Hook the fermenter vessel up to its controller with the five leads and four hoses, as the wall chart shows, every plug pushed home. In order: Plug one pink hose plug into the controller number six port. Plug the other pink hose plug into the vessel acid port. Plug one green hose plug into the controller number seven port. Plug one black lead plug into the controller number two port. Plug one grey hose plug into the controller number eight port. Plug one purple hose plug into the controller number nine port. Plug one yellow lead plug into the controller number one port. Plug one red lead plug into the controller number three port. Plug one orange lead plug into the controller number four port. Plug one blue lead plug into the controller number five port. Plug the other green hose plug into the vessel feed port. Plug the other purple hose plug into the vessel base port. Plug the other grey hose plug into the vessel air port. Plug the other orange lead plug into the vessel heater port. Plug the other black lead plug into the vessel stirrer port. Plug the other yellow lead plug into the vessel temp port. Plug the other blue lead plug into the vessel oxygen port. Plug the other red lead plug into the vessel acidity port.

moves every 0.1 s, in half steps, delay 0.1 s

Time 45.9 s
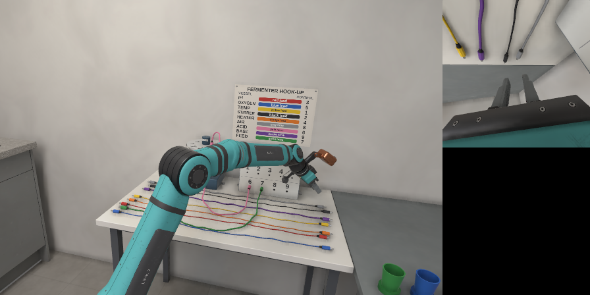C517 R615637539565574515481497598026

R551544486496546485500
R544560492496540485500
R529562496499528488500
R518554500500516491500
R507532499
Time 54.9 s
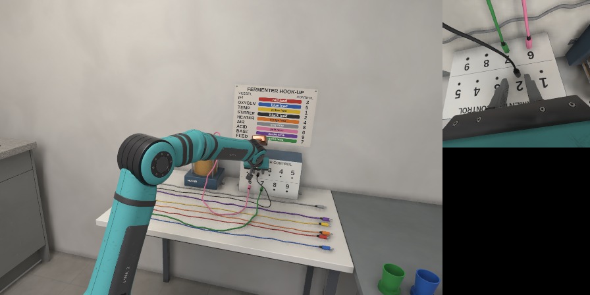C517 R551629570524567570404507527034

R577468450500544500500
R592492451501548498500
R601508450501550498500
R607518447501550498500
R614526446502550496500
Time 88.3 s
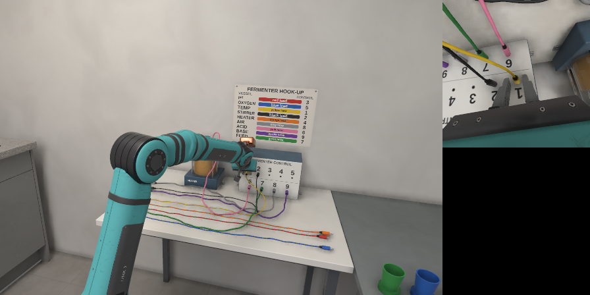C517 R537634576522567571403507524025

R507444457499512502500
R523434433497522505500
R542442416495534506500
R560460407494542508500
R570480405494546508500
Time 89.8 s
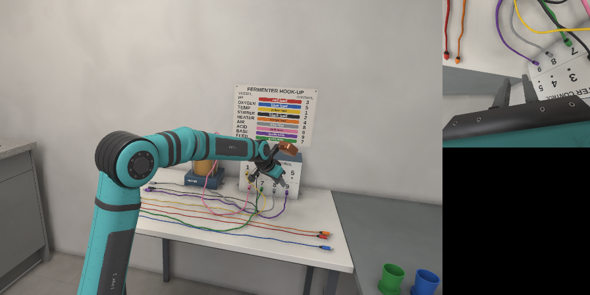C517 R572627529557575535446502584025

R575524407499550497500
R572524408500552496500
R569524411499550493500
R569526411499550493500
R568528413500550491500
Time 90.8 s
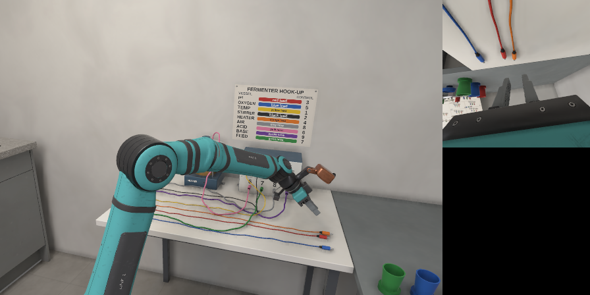C517 R600640493571569490512501599025

R517556473
R506534487
R501516494
hold
hold
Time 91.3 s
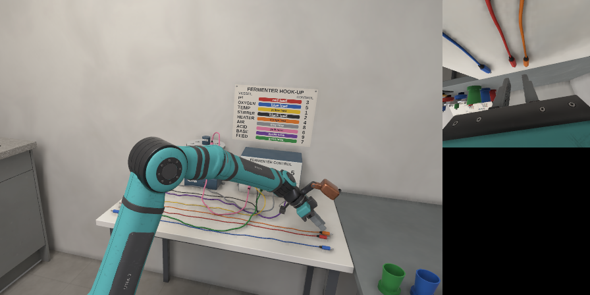C517 R605651487572567483523500597025

hold
R498510499
R498524499
R498540499
R498546499
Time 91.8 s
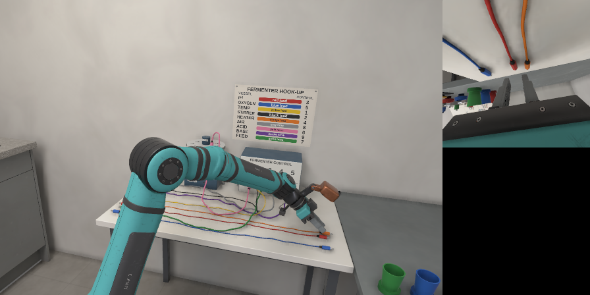C517 R605654487572567483523500597025

R498542499
R499532497
R499518497
hold
hold
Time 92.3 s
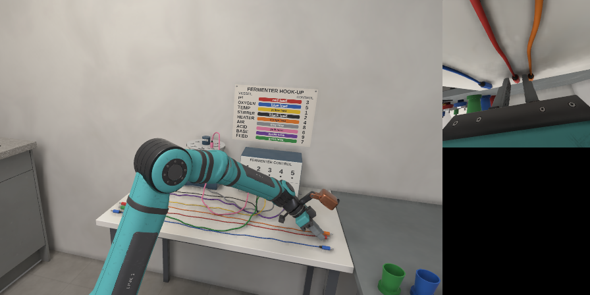C517 R605661487572567483523500597025

hold
hold
R498496499500500500475
hold
hold
hold
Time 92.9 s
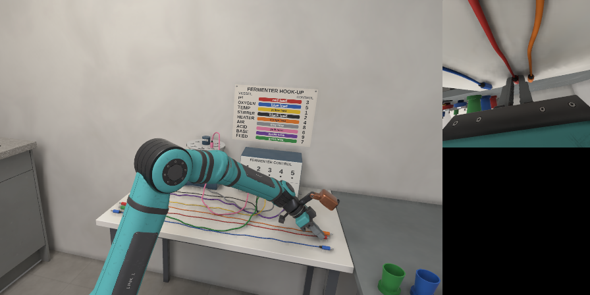C517 R605661487572567483523500597012

R497486501
R497468501
R496438509499496502500
R496408518497488505500
R496394536498478510500
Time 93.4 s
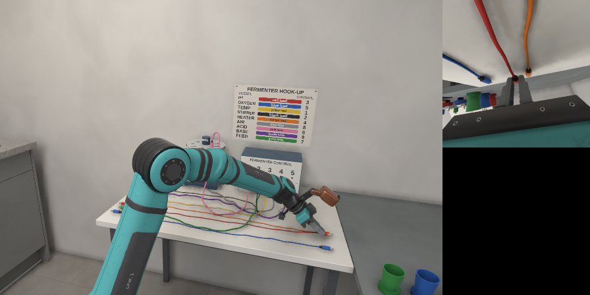C517 R605656488572567483522501598011

R495402548498466513500
R493422561498458514500
R491446566498452514500
R489464570498450513500
R487474569499450511500
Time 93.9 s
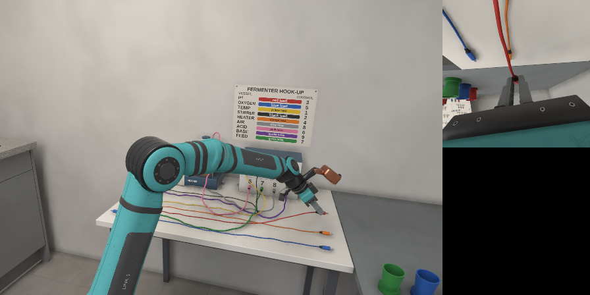C517 R604640498567574499497504600011

R484478570500448509500
R481482573503448508500
R476484573504448506500
R474486574504448506500
R468488576505448504500
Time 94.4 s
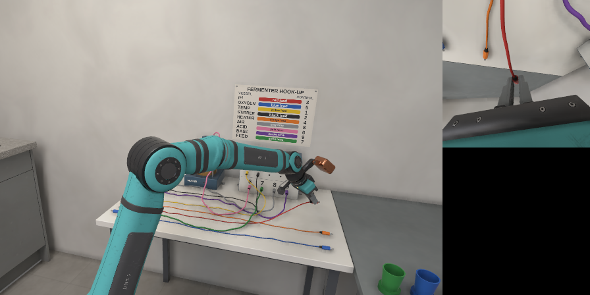C517 R601637513559578522462503592011

R464488576505448503500
R458488575506448501500
R450490574506448501500
R443492575509448500500
R434494573509448500500
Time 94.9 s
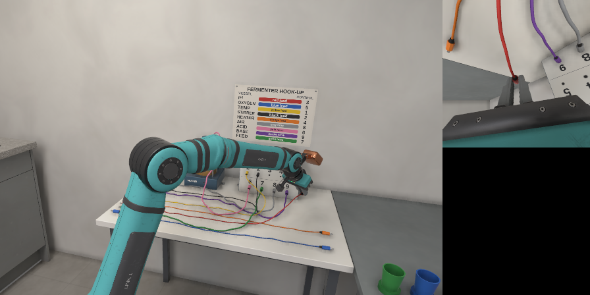C517 R594635528546578543432500573011

R426494571512450499500
R414494570513450500500
R402496571515450501500
R392496575518450500500
R392496584518456500500
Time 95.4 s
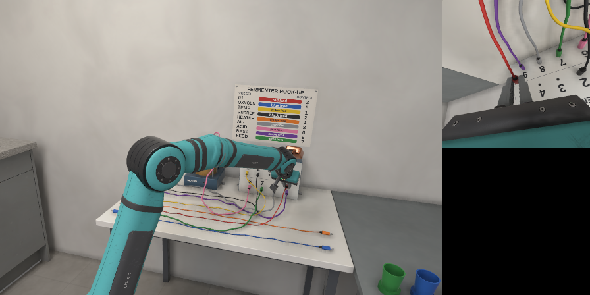C517 R578634543528573562411496545011

R404498596517462501500
R429498595513474502500
R455500581508484502500
R476498555
R488498530
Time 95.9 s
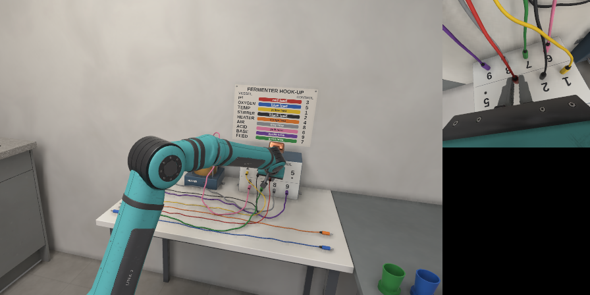C517 R563634561514567573403493525011

hold
hold
hold
R499498506500498500500
R502498514
R504498520
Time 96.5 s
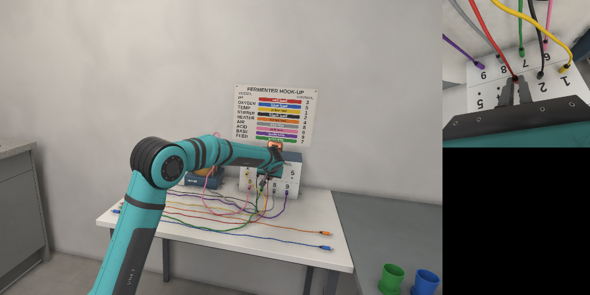C517 R562634564513567573403493524011

R503498521
R503496521
R503496521
R503496521
R503496521
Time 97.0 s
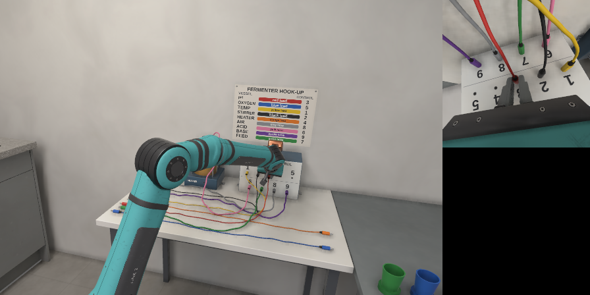C517 R563634568512567573403493523011

R504498524
R505498527
R503498521
hold
hold
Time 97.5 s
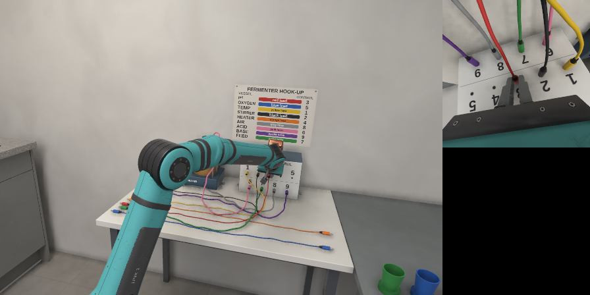C517 R564634570511568572403492523011

R501498507
R497496496504502497500
R496496494
hold
hold
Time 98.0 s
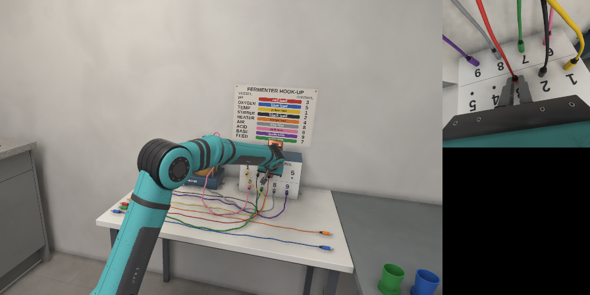C517 R564634570513568573403493523011

hold
R496496498500500500515
hold
hold
hold
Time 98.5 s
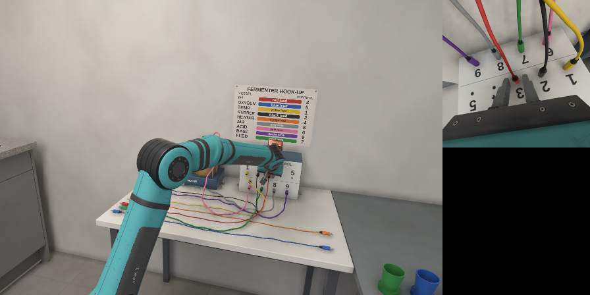C517 R564634570513567573403493523026

R499488493
R498472486500502500500
R505452467497508501500
R515438445495520502500
R527440429492532503500
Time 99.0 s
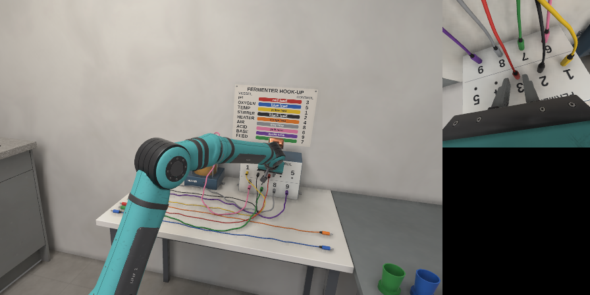C517 R564630567514568572404493526026

R539458421489540504500
R547476420488546501500
R551492420488548501500
R554500419491550500500
R555504416491550500500
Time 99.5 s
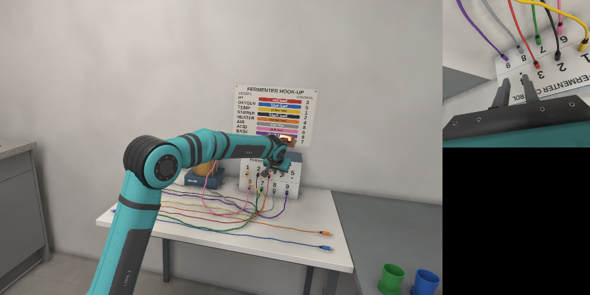C517 R573624551532573561415493552026

R558512415492550498500
R559516413492552498500
R560518411493552497500
R558518410495552497500
R558520410495550497500
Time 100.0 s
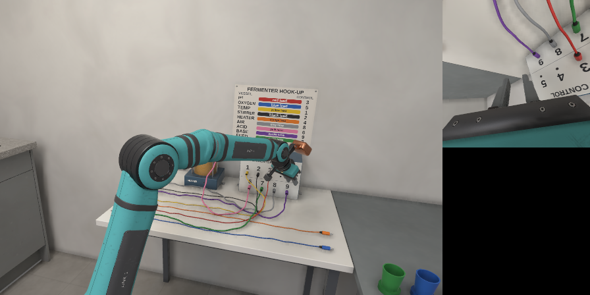C517 R585627534550576542439497579026

R556522409495550496500
R556524409496552494500
R556524409496552494500
R553524412497552492500
R552526414498550490500
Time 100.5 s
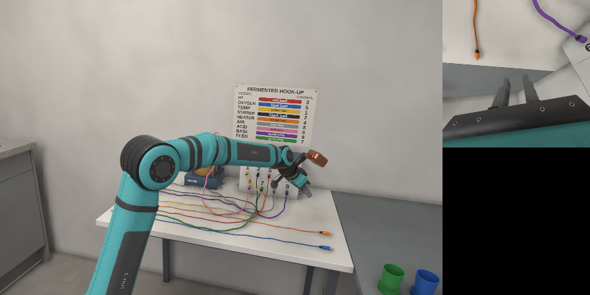C517 R597632516563575520470499595026

R549530415499550488500
R549536415499550488500
R546550422500546487500
R540568430500540487500
R529574447499530488500
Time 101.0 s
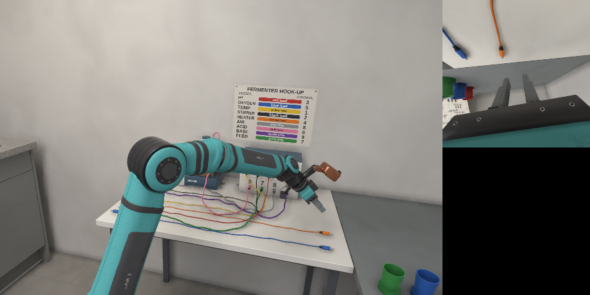C517 R607640499571570498503500600026

R517566464499520493500
R507548481
hold
hold
hold
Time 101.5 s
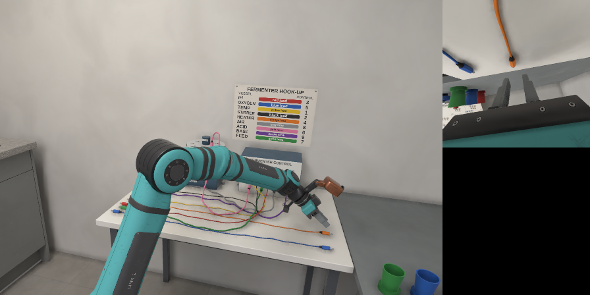C517 R610651494573567489514500599026

hold
R499510497
R499524497
R499540497
R498546499
R498540499
